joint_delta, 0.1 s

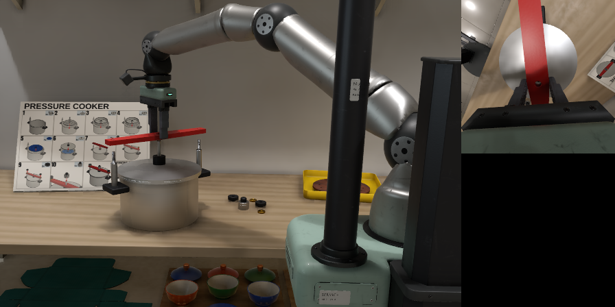R joints -46 53 9 52 -7 76 -76, 478 524 238, 0 0 -100, 77 64 0, 41. Torso joints 580. Base. Camera -830 323 498, 97 1 -23, 1 -100 2

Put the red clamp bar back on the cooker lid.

R500501500503500496500490 B500500500
